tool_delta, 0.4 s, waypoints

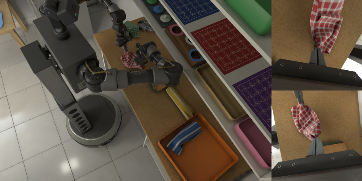R 72 1196 816, 2 92 40, 83 -24 50, 2. L -46 1276 968, 21 95 -23, -74 0 -67, 2. Base. Camera 2175, 2 90 44, 100 -2 0

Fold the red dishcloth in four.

R520496500504500502498 L485490456502503511498 B500500500
